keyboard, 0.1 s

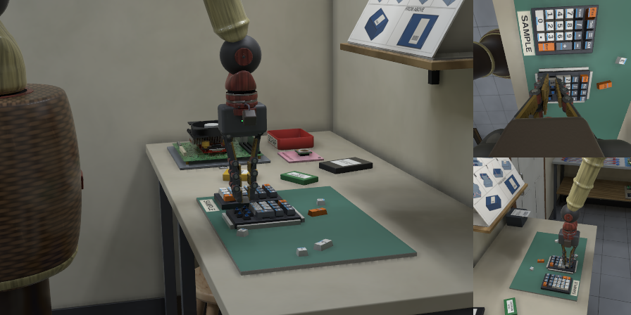R 3 418 1504, 0 100 0, 98 0 21, 15. Base. Camera 483, -1 23 97, 100 3 0

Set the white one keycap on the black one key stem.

> d1 f2 x2
